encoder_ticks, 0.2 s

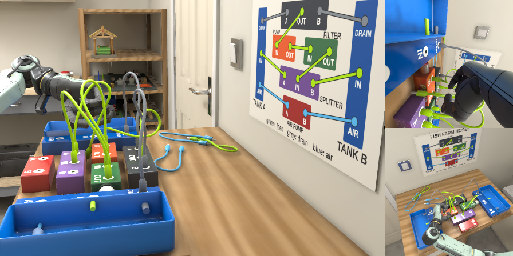R joints -48 17 99 -71 -95 -2, 569 191 119, 19 -84 -50, 98 16 11, 6, tips 22 38 129, 24 74 131, 8 52 89, -13 48 80. Torso joints 699. Base. Camera 584 -833 371, 22 94 -25, 97 -22 0
1507,2247,3178,1244,970,2022,6,22,38,129,24,74,131,8,52,89,-13,48,80,699,0,0,2048

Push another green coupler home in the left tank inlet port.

1518,2233,3180,1250,983,2028,6,22,38,128,24,75,130,8,53,89,-13,48,80,699,0,0,2048
